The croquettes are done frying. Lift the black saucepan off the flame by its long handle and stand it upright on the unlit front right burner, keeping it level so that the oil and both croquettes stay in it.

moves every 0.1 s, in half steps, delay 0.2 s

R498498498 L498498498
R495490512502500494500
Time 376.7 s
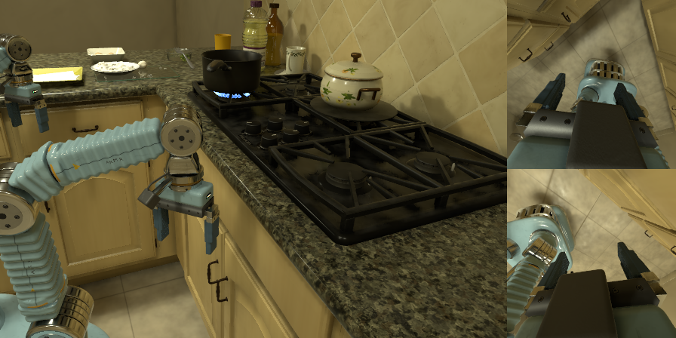C527 R472622410500600500593500464094e398593400 L338614534500600500593500464094e300597477

R493476532507500486500
R490462554511500476500
R487452569515500469500
R484446579516500465500
R486442581518502465500
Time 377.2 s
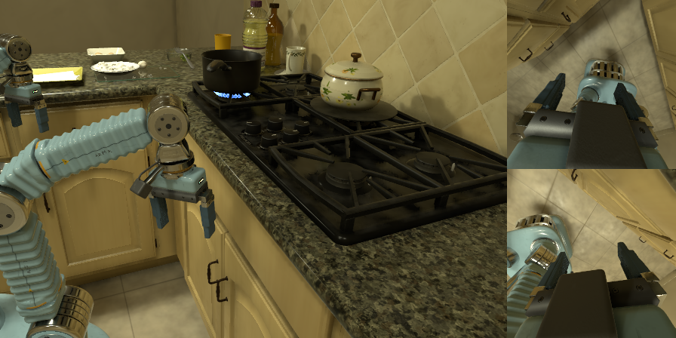C527 R470616418512599505593491464094e394593400 L338614534500600500593500464094e300597477

R486442583518502465500e453506512
R486442583518500465500e455506516
R486442585518500465500e457508516
R488440586520500465500 L500496498
R488440586520500463500
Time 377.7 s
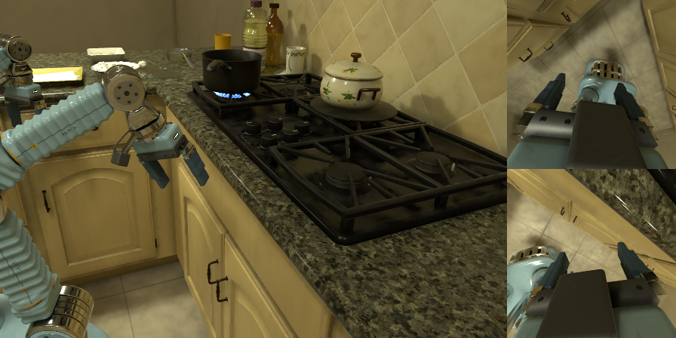C527 R467602440543589518586467460094e382594402 L338614534500600500593500464094e300597477

R488440586518500463500
R488440588518500465500
R490438590518500465500e470508537
R490438590520500463500e468510543
R490438590520500463500e470510543
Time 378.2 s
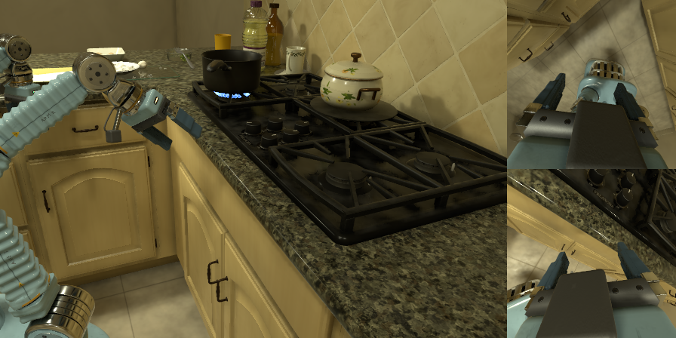C527 R464587463568567530572448453094e373596407 L338614534500600500593500464094e300597477

R490440588520500465500e474510545
R490438588518498465500e476512551
R490440588518498463500e478514553
R488438588520498463500e479518557
R489444578517498467500e483518557
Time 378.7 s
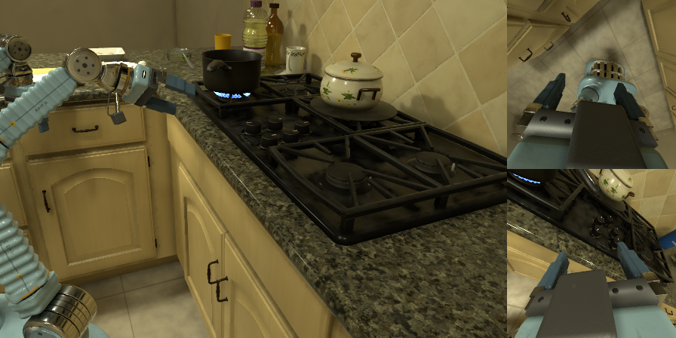C527 R461572487585537539553436444094e366599419 L338614534500600500593500464094e300597477

R491452566515498471500e488516552
R494462552513500477500
R494470538509500482500
R495478524507498488500
R497486512504498492500
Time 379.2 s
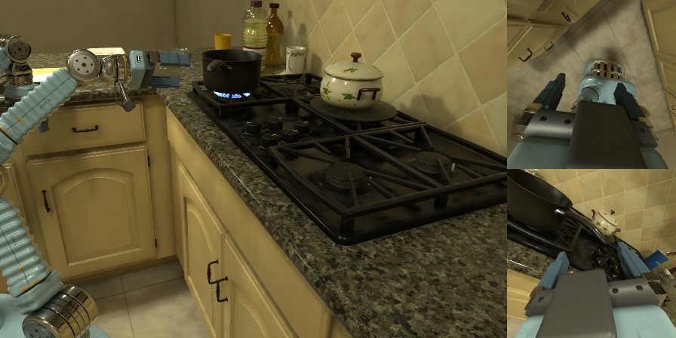C527 R458560506590509542536433435094e362603433 L338614534500600500593500464094e300597477

hold
hold
hold
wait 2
R502496496
R502494494
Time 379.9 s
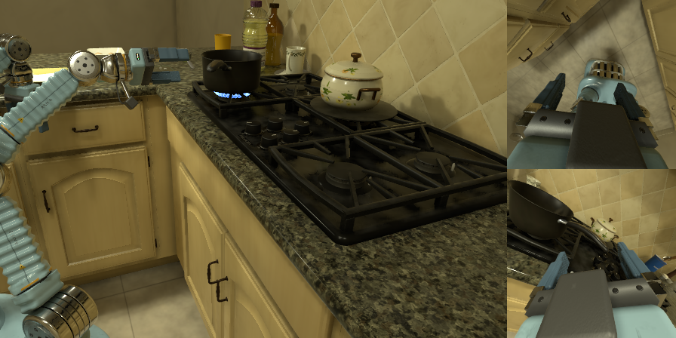C527 R458558508590503543534433434094e362605436 L338614534500600500593500464094e300597477

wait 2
R500498498
hold
R510498502
R528500511
R551502522
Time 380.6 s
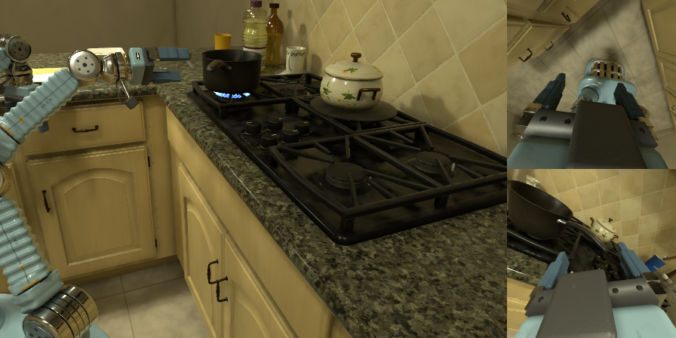C527 R458558508590503543534433434094e362604436 L338614534500600500593500464094e300597477

R569502531
R576502535500500500500
R576502535
R569502531
R559500525
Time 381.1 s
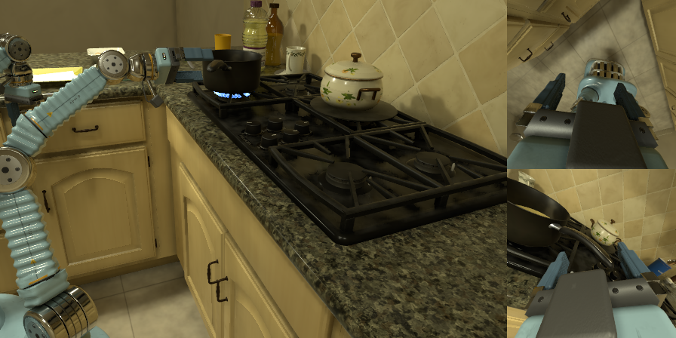C527 R472559515591504542534433434094e373602443 L338614534500600500593500464094e300597477

R543498518
R526498511
R514498507
hold
hold
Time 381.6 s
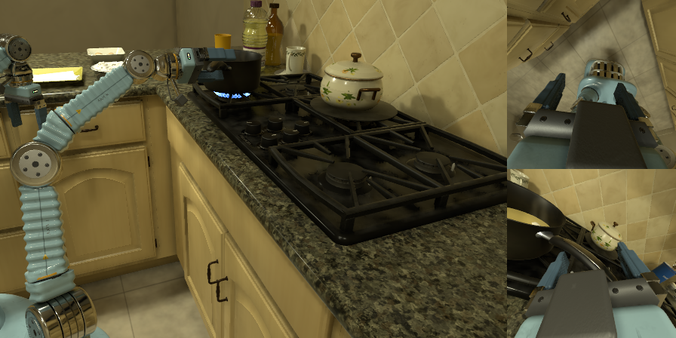C527 R486560521590504542534433434094e385602450 L338614534500600500593500464094e300597477

hold
hold
hold
R498496498
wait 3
R500498498500500500460
R500498498500500500460
R500498498500500500460
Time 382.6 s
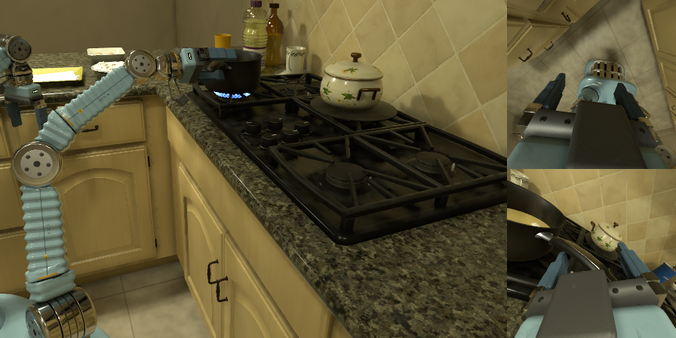C527 R486560522590504543534433434094e386602450 L338614534500600500593500464094e300597477

R500496498500500500460
R500496498500500500460
R500496500504500500460
R500496500504500500460
R500494500506500498460
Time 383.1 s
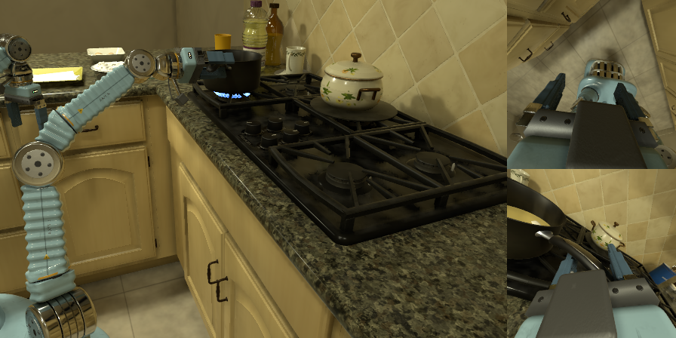C527 R486560522590505543534431436059e386602450 L338614534500600500593500464094e300597477

R500492498508500498460
R500492498510500498460
R500492498510502498460
hold
hold
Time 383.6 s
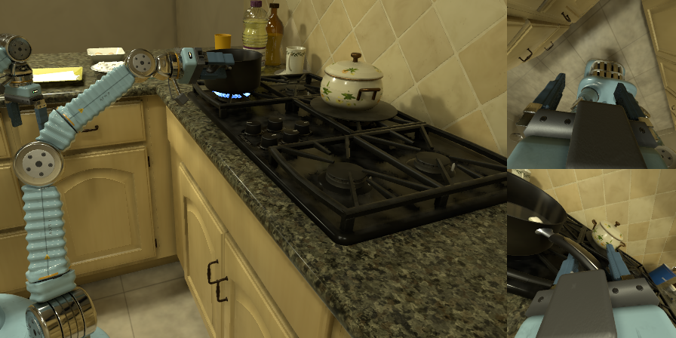C527 R486560522590506543535430438055e387601449 L338614534500600500593500464094e300597477

hold
R500490498
R500488498
R500482498
R500476496
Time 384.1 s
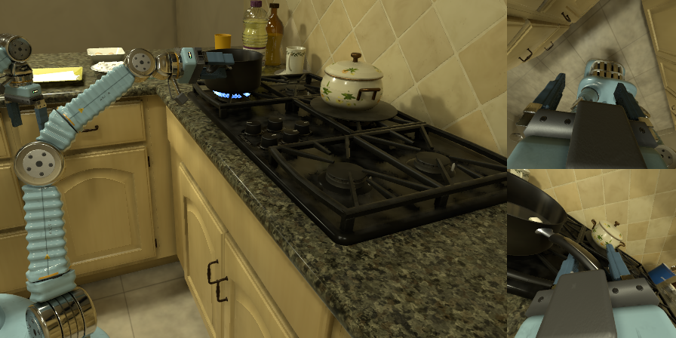C527 R486560522590507542534430438054e387601450 L338614534500600500593500464094e300597477

R500470496
R498464498
R498456502
R498456502
R500458500
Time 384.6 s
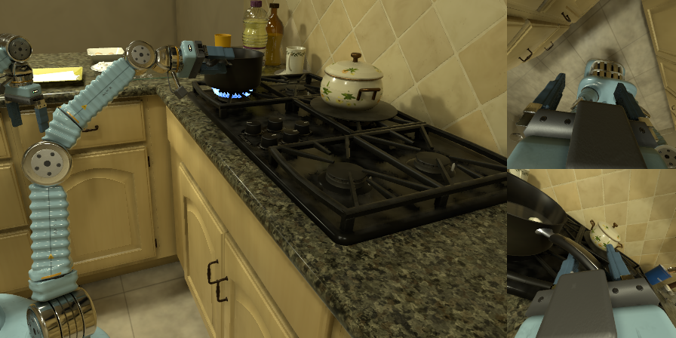C527 R486556521590508542535428440054e390601450 L338614534500600500593500464094e300597477

R500462500
R500468498
R500474500
R500478500
hold
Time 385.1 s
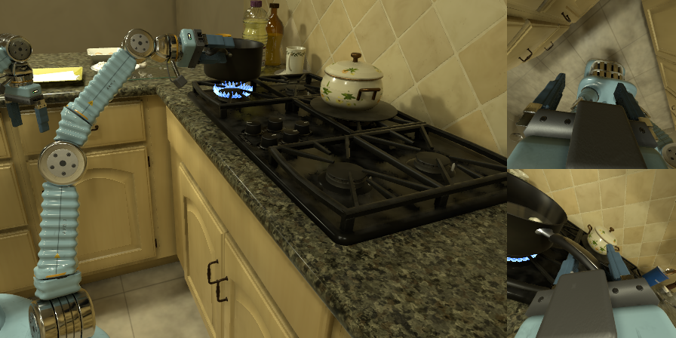C527 R486550522590508542535429439054e398601452 L338614534500600500593500464094e300597477

R500486500516500497500
hold
R498486498
hold
hold
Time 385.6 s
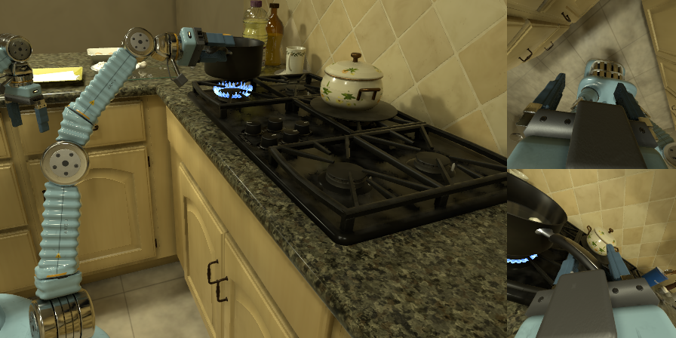C527 R486549522590508542534428439054e399602452 L338614534500600500593500464094e300597477

R500488496
R501490488
R501490480514502497500
R504492466514504497500
R504496456512506495500
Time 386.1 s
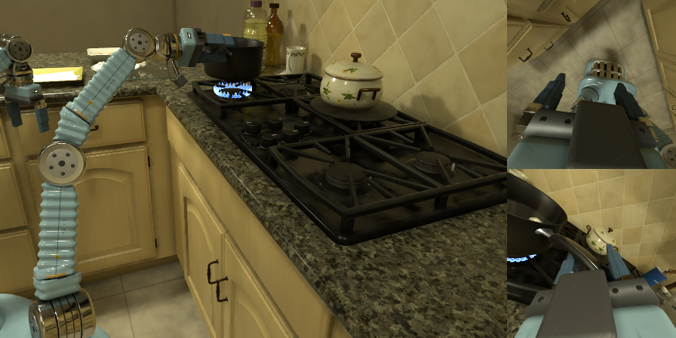C527 R486549520590507542534428439054e398601451 L338614534500600500593500464094e300597477

R507496440516506495500
R507496426516508497500
R510492412518508497500
R512492404514510497500
R517490395514512497500
